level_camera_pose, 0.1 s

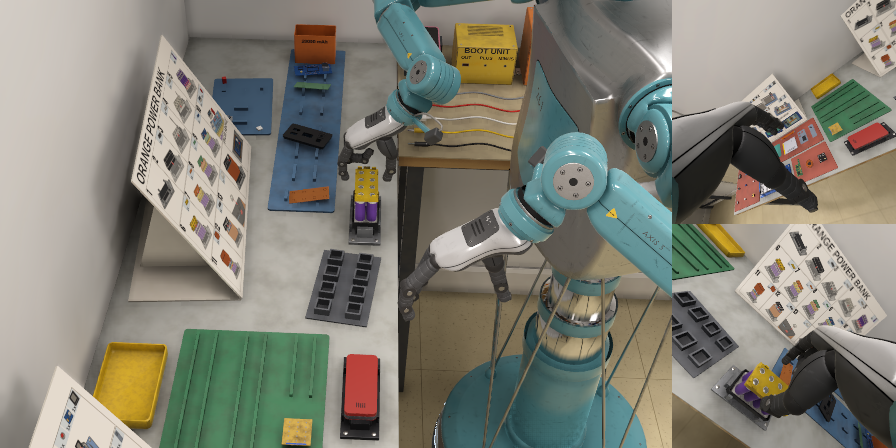R 63 1055 1292, 1 100 4, -100 1 3, 38, tips 15 11 125, 15 84 126, 7 43 74. L 150 817 770, 0 100 0, 99 0 16, 96, tips 15 12 123, 21 -106 124, 4 -106 125. Base. Camera 1997, 1 67 74, 100 -1 0
R516764573501600504400501503038t500500500i500500500m500500500 L538704443500600500599500516096t500500500i500500500m500500500 B500500500

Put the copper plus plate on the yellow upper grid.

R516764573501600504400501503063t500480499i501519498 L538704442500600500599500516096
